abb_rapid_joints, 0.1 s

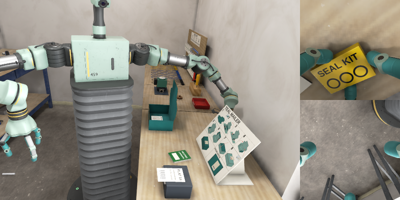R joints 82 69 -91 126 -129 102 116, 376 -328 200, 0 0 -100, 0 100 0, 100, tips 0 -58 146, 51 29 146, -51 29 147. L joints 61 81 -118 51 -63 53 91, 240 743 19, 0 0 -100, -87 49 0, 52, tips 0 33 146, 31 -16 146, -30 -16 146. Torso joints 464. Base. Camera 1098 -120 721, -85 33 -42, 34 94 6
T_ROB_R: MoveAbsJ [81.6,68.8,-90.6,126.0,-129.5,102.3,115.7], vmax, fine, tool0;
T_ROB_R: g_MoveTo 100.3;
T_ROB_R: Set_thumb [0.0,-57.6,146.2];
T_ROB_R: Set_index [50.6,28.7,146.3];
T_ROB_R: Set_middle [-50.8,29.3,146.6];
T_ROB_L: MoveAbsJ [61.1,81.2,-118.4,51.4,-63.4,52.9,90.6], vmax, fine, tool0;
T_ROB_L: g_MoveTo 52.0;
T_ROB_L: Set_thumb [0.0,32.6,145.6];
T_ROB_L: Set_index [30.6,-16.4,145.8];
T_ROB_L: Set_middle [-30.5,-16.5,145.9];
Set_torso [463.9];
Set_base [0.0,0.0,0.0];

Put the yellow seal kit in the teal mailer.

T_ROB_R: MoveAbsJ [81.6,68.9,-90.6,126.1,-129.5,102.2,115.7], vmax, fine, tool0;
T_ROB_R: g_MoveTo 100.0;
T_ROB_R: Set_thumb [0.0,-57.7,146.2];
T_ROB_R: Set_index [50.2,28.6,146.3];
T_ROB_R: Set_middle [-50.3,29.4,146.4];
T_ROB_L: MoveAbsJ [68.2,86.7,-117.6,58.2,-74.7,57.0,95.3], vmax, fine, tool0;
T_ROB_L: g_MoveTo 37.0;
T_ROB_L: Set_thumb [0.0,25.1,143.0];
T_ROB_L: Set_index [16.6,-10.0,141.6];
T_ROB_L: Set_middle [-16.7,-10.1,141.8];
Set_base [0.2,0.0,0.0];
